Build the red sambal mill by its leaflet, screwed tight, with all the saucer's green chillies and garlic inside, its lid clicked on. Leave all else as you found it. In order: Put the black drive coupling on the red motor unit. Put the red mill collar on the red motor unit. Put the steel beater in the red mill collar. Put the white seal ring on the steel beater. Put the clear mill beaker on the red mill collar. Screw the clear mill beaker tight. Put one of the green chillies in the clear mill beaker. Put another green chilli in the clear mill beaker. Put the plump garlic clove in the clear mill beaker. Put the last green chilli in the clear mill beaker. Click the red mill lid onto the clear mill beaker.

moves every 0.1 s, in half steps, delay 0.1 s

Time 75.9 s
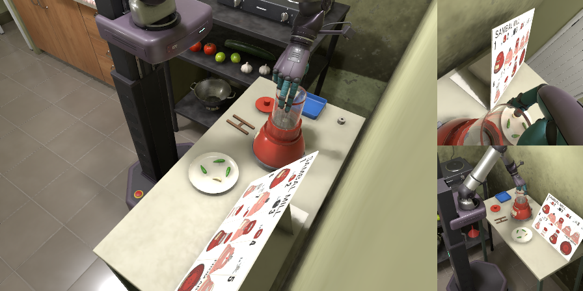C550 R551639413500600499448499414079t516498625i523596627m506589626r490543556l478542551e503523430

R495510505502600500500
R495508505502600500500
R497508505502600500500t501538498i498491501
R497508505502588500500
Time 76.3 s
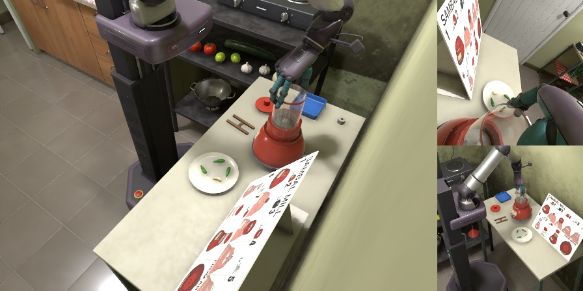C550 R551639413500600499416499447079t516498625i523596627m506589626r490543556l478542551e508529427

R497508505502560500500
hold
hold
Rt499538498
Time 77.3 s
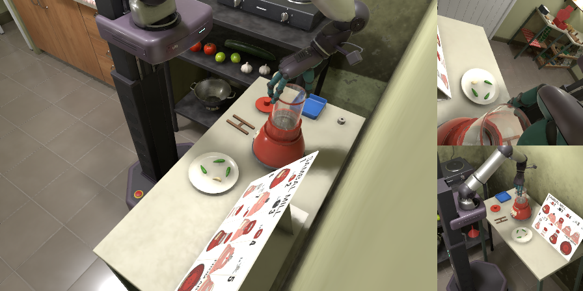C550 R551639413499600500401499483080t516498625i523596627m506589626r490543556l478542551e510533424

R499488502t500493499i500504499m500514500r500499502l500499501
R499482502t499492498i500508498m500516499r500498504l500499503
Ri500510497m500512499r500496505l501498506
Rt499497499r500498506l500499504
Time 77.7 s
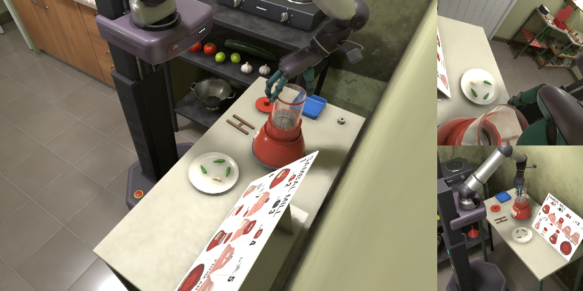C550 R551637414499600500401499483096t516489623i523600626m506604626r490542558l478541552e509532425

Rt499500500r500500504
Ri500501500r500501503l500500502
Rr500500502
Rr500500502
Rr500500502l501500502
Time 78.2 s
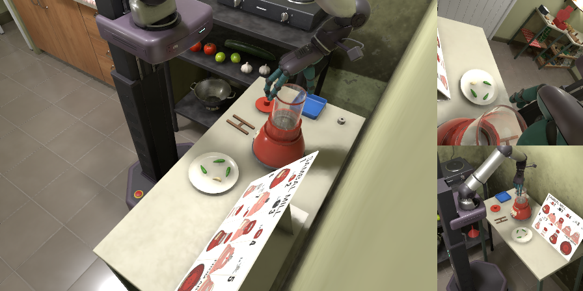C550 R551636414499600500401499483096t515487623i523606624m506606625r490541565l478540557e509531425

hold
R498498500500478500500
R500498498501436498500l500499501
R500498500501396498500
R500496500501370498500
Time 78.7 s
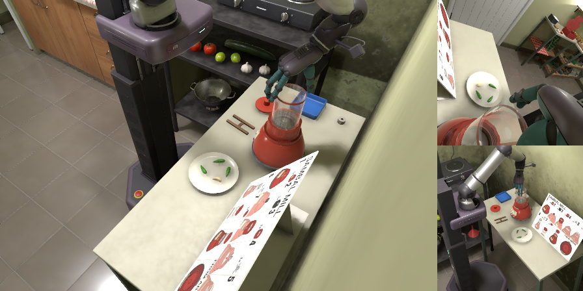C550 R551636414499600500406500467096t515487623i523606624m506606625r490541566l479539559e508531426

R500496500500360498500
R500496500500356498500
R500498500498354500500
R498498500498354500500
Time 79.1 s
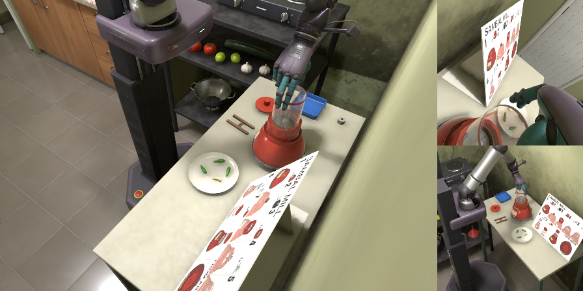C550 R552636413500600501453501412096t515487623i523606624m506606625r490541566l479539559e502523429

R497498503498354500500
R497498503500354500500
R495498503500354500500
R495498503500354498500
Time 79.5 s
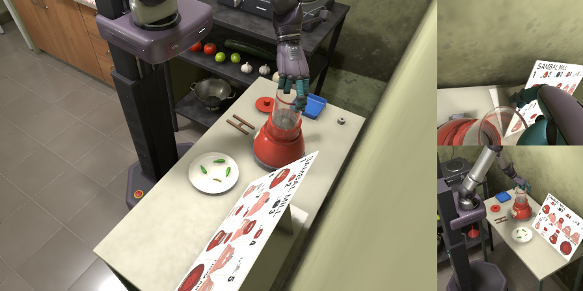C550 R552636413500600500528500404096t515487623i523606624m506606625r490541566l479539559e490515431

R493500504500354500500
R491500504502354500500
R491500504502356501500
R490500500502356500500
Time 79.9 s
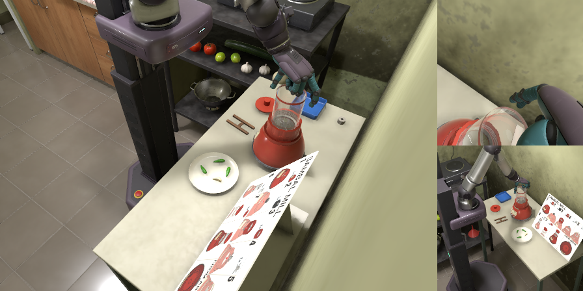C550 R553636414500600500588500452096t515487623i523606624m506606625r490541566l479539559e478511429

R491498498500356500500e445548413
R491498496500356498500e472554418
R493498496501354498500
R495498495501354498500
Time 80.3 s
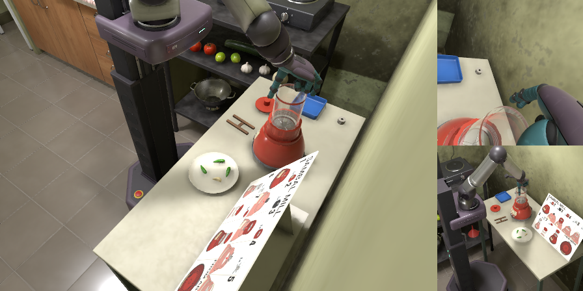C550 R552636414499600499596501527096t515487623i523606624m506606625r490541566l479539559e470517417

R495498495502354500500
R495500495502356500500
R495502495500356502500
R497504497500356502500
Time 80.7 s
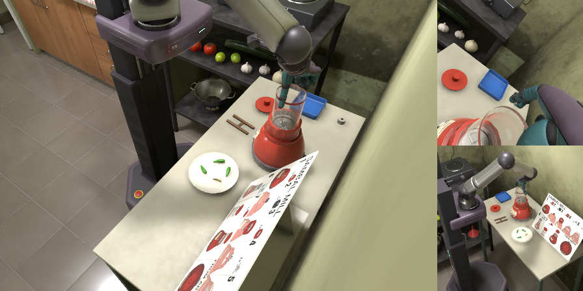C550 R552636414501600500549500587096t515488623i523606624m506606625r490541566l479539559e474527407

R499508496500356502500
R500512498500356502500
R500512498500380502500
R500508500500420502500
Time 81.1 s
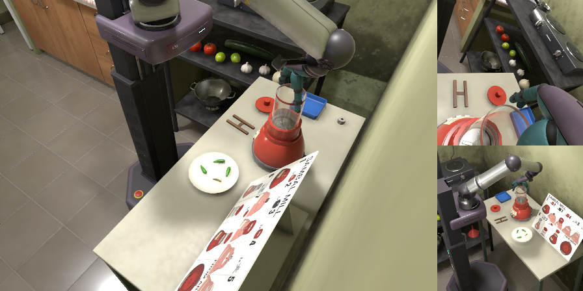C550 R551637414501600500474500597096t515488623i523606624m506606625r490541566l479539559e487538402

hold
hold
hold
hold
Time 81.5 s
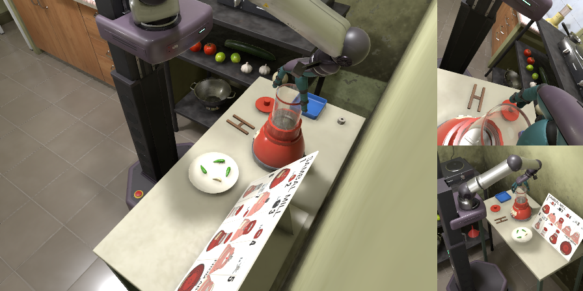C550 R551638414500600500450500587096t515488623i523606624m506606625r490541566l479539559e494542403

hold
R498502500t500510501i500492501m500495500
hold
Rt500509501i500493501m500495500
Rt500507500i500495500m500495500
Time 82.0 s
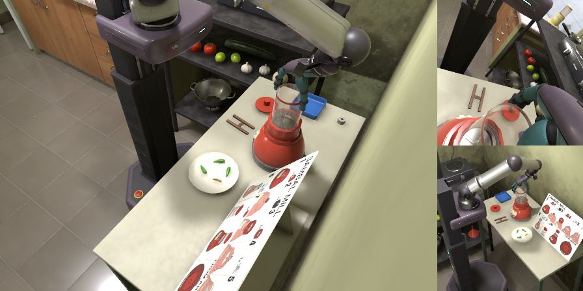C550 R552639414500600500450500587089t515496624i523598625m506602625r490541566l479539559e494542403

Rt500507500i500495500m500495500
Rt500502500m500495500
Ri501496500m500495500
Ri501500500m501495500
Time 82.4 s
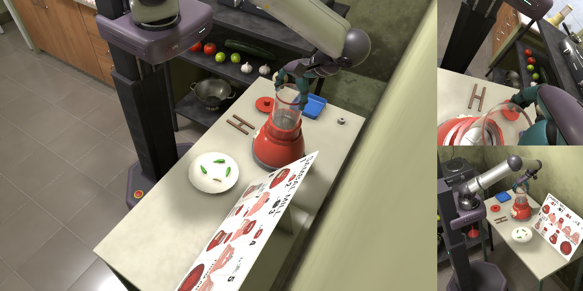C550 R552639413500600500450500587081t515499624i523593625m506596625r490541566l479539559e494542403

Rm501495500
Ri500501500m500495500
Rt500512501i499495500
Rt501528500i499487501m500489500r500500498l501501498
Rt502542496i499480500m500481498r500500497
Rt503545494i499479500m500479497l501500497
Rr500500497l500500497
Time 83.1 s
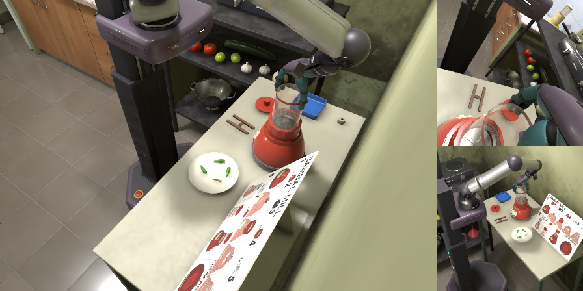C550 R552639413500600500450500587076t515501624i524591626m506592625r490541564l479540558e494542403

Ri498479499r500500497
Rt502544493l500500498
Rr500500497l501501498
hold
R499500502500502500500m499479497r500501497l500501498
R499508502500514500500
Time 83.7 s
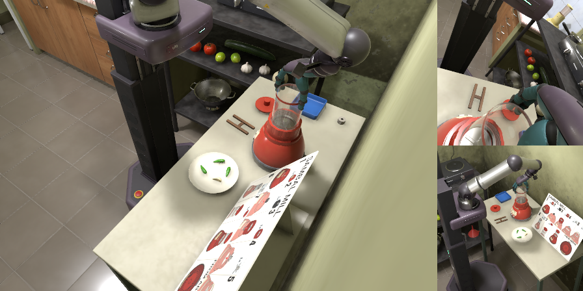C550 R552639413500600500450500587075t515502625i524591625m506592625r490541560l479540554e494542403

R499516502500528500500
R498522500500542500500m500479497r499501498l500501498
R498524500500550500500
R498522500500564500500
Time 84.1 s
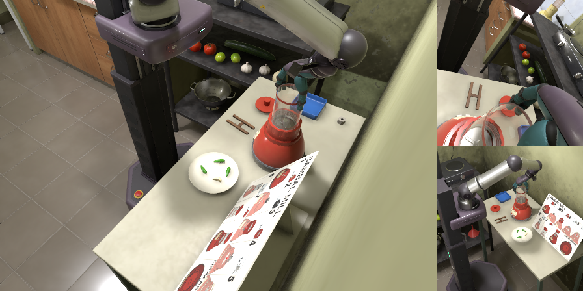C550 R552639413500600500460500592075t515501624i524591625m506592625r490542557l479541552e492542402

R498520500500580500500
R498518500500592500500
R498518500500598500500
R498516500500600500500
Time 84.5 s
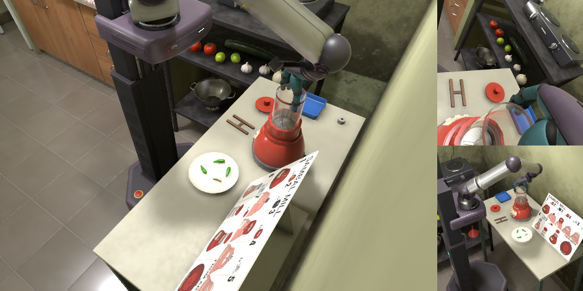C550 R552639414500600500497500600075t515501624i524591625m506591625r490542556l478542551e485538401

R498516499500600500500
R498518499500600500500
R498518499500602500500
R498518499500602500500
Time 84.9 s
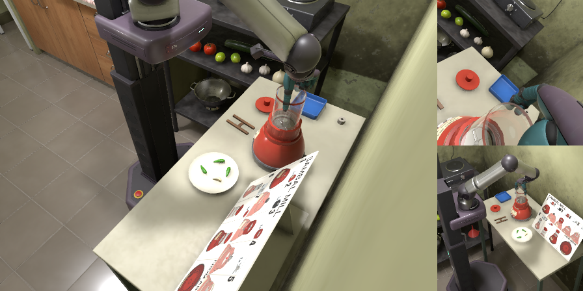C550 R552639414500600500547500588075t515501624i524591625m506591625r490542556l478542551e476532403

R498518499500602500500
R498516499500602500500
R498518499500600500500
R498518499500600500500
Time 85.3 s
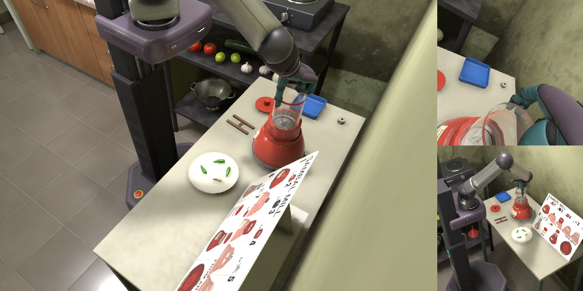C550 R552639414500600500582500557075t515501624i524591625m506591625r490542556l478542551e470525408

R496518499500600500500
R496516499500602500500
R496518499500602500500
R496518499500602500500
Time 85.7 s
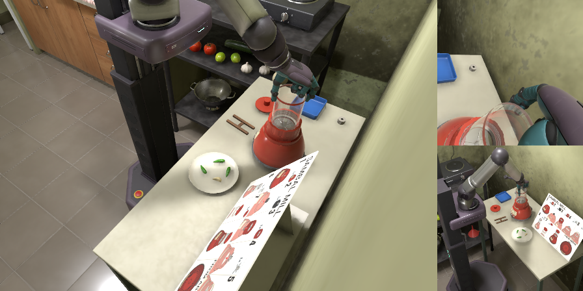C550 R552639414500600500600500501075t514501624i524591625m506591625r490542556l478542551e470519414

R496518499500602502500
R496518499500600502500
R496518499500600502500
R496518499500600502500
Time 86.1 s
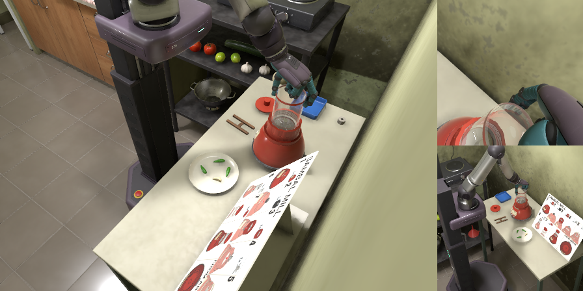C550 R552639414501600501587500450075t513501624i524591625m506591625r490542556l478542551e478515423

R494518500500602502500
R494518500500602502500
R494518500499602502500
R494518500500602502500
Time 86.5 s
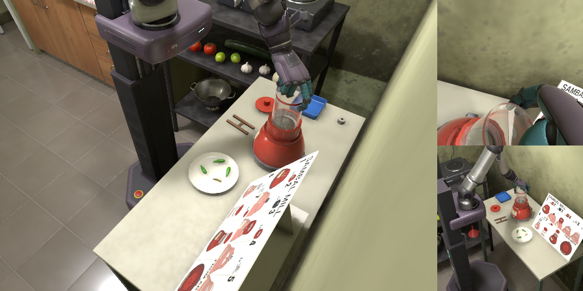C550 R552640413501600501549500413075t513501624i524590625m506591625r490542556l478542551e487515429

R494520501500600502500
R494520501501600504500
R494520501501600504500
R494518501501602504500
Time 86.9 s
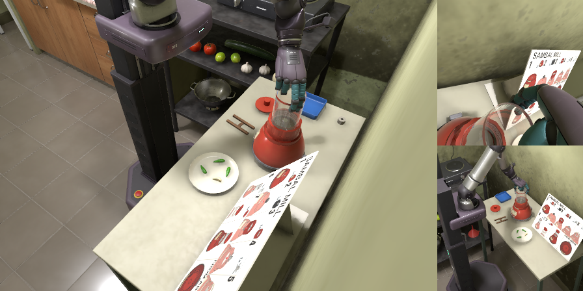C550 R552640413501600500498500400075t513501624i524591625m506592625r490542556l478542551e496519429

R494520501502602501500
R495520503502602501500
R495520503502600501500
R495520503502600501500
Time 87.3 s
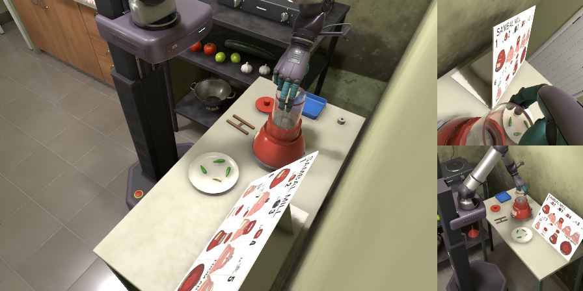C550 R552640413501600500447500415075t513501624i524591625m506592625r490542556l478542551e504525428

R495520503502600501500
R495520503502600501500
R495520503502596501500
R495518505502572501500
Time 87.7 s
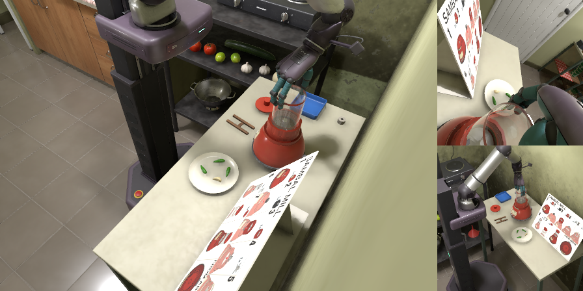C550 R552640413501600499412500453075t509502624i525590625m508592625r490542556l478542551e509531425

R494518508502546501500
Rt514542495m497478498r500501500
hold
hold
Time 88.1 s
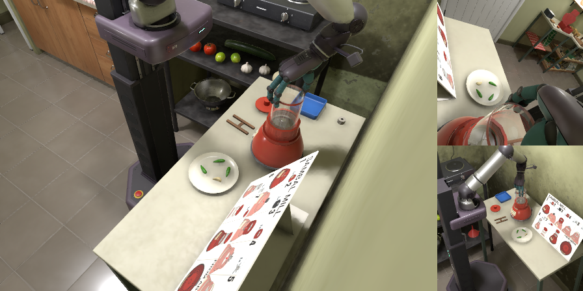C550 R551640412499600499402499479073t501504623i528590625m509594625r490542556l478542551e510534423

hold
R500502506501492498500t512532498i496485500m497483499
R500506508501484498500t504511501i498495500m499494500
R500506510501484498500t500499500i500501500m500501500
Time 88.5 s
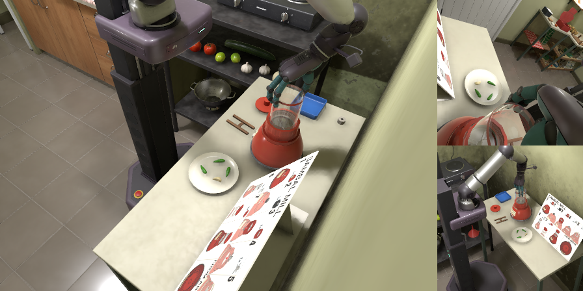C550 R551640412499600499402499480073t500504623i528590625m509594625r490543556l478542551e510534423

Rt498497499i500503500m501503500
R500502508t497495499i500504500m500504500
R501494504t505485499i498510500m499511500r500499502l500500503
R499472502t510488501i497508500m497511500r500498506l500499503
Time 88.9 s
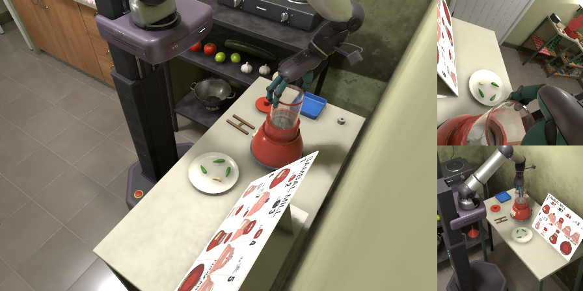C550 R551641413500600500404499473081t501501622i529596625m510599625r490543556l478542551e510533424

R498452500t512492501i496505500m497507500r500499504l501498506
R496436499t508499501i495503499m498498500r500499503l500499503
R496432499t505500501i497501500r500500502
R496448499i499500500l500500502
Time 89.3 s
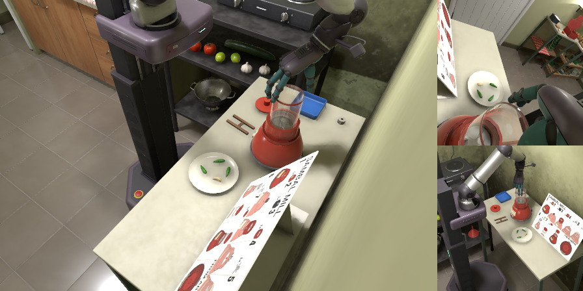C550 R552636414500600500404500473096t511489623i525604625m507608625r490541561l479540555e507530425

Rr500500502
Rt501501500r500500502
R498496499r500500502l500500502
Rr500500502
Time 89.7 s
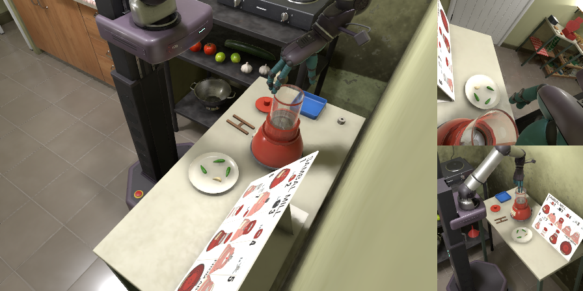C550 R552629414500600500404500473096t514489623i523604625m506605625r490541563l478540558e505527426

hold
Rr500499501l501499501
Rr500499501
hold
R496500499
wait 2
Rm500499501
Rt500499500i498501500m499484499
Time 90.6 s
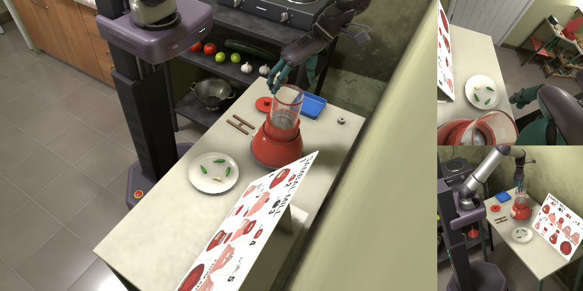C550 R551629413500600500404500473096t515490623i523604625m506605625r490540566l479539560e505527426

Ri495501500m498454485
Rt500498500i493501499m499446464
Ri494500500m501458453
Rm502482464
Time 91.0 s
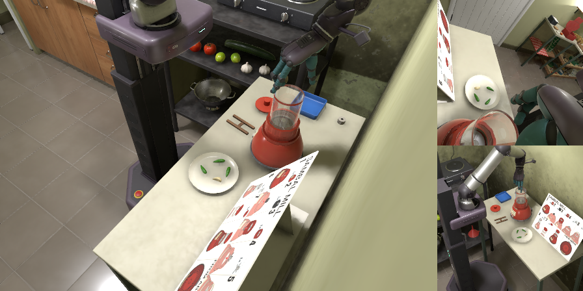C550 R551629413500600500404500473079t515489623i519604625m505561611r490540566l479539560e505527426

hold
hold
hold
hold
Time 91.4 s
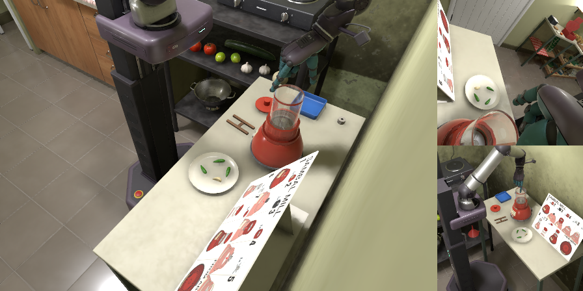C550 R551629413500600500404500473071t515488623i516605624m507543575r490540566l479539560e505527426

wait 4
R468492494493498489500t500515501i499484500
R435488487485496479500t500516500i499483498
R396492478474494469500t500514498i500485495
R370502475469494465500t500509493i501486483
R357520472465494467500t500511486i501489486
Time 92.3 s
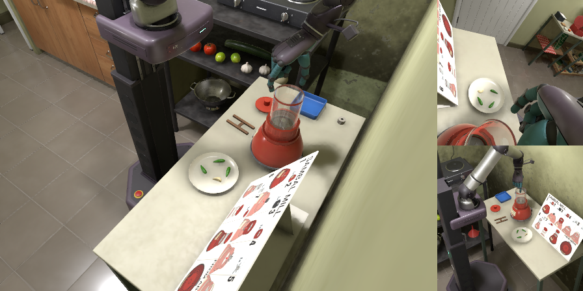C550 R545628412508599494404506471047t515503623i515588622m507543575r490540566l479539560e497520428

R353534471467492473500t501511485i501490489
R355552470469492483500t501512489i501491497
R359566471473492492500t502512495i501494500
R368580473478494501500t501510498i501495500
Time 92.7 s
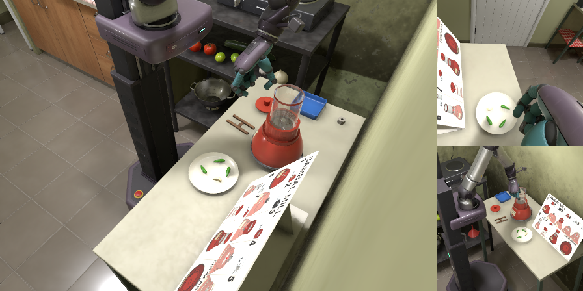C550 R524632406524594476407515465027t516516608i516574608m507543575r490540566l479539560e484510435

R379594476483494508500t500503499i500496500
R392608479491494513500i500497500
R404618480496492516500
R420630483500492516500t500502500
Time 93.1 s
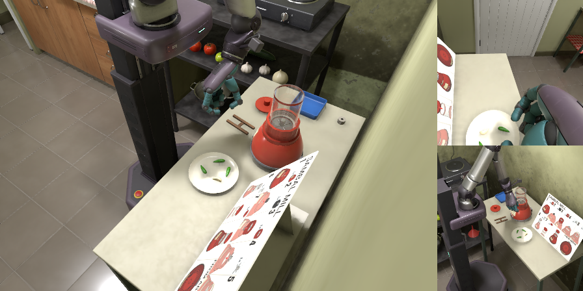C550 R506644402524592468408510461016t517525606i517568608m507543575r490540566l479539560e489514431

R435638485502492516500t501500500i500498499
R448644488505492513500t501504499i501495498m500500498r500501498l500501498
R461648491507492511500t500501500i500498499m500500499r500501500l500500499
R472644495506492509500t500505499i500497499m500500498r500500498l500500498
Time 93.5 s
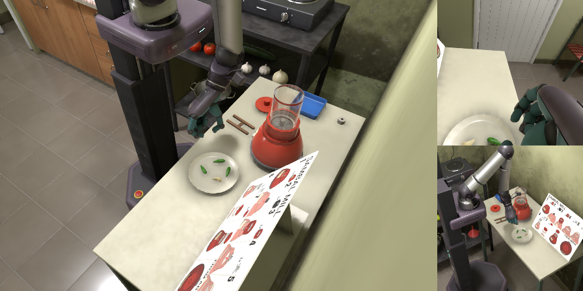C550 R493667399517594469410502457015t517525606i517566607m507543574r490540566l479539560e503533418

R481632497505494505500t500501501i500503501m500500501r500500501l500500501
R487594499503496503500
hold
Rt500499500
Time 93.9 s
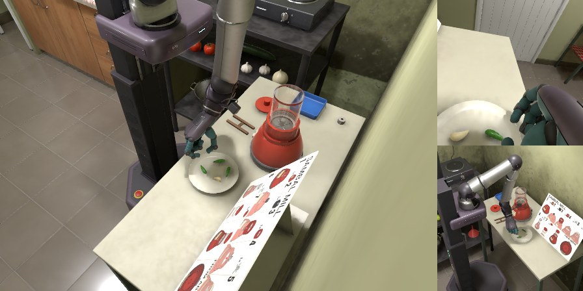C550 R490688398515595472411500454012t517528606i518566607m507543574r490540565l479539559e512554409

hold
hold
hold
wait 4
R500524490
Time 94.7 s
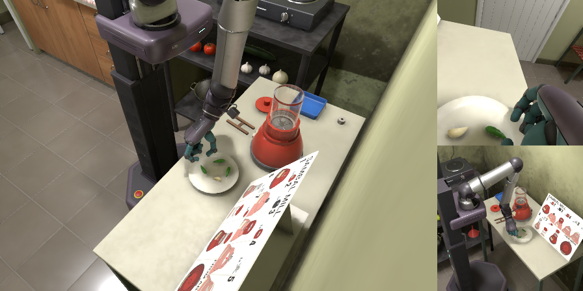C550 R490690398514595473412500453013t517527606i518567607m507543574r490541566l478539560e513557408

R501546477e499546480
R502560473
R502556477
R502544485
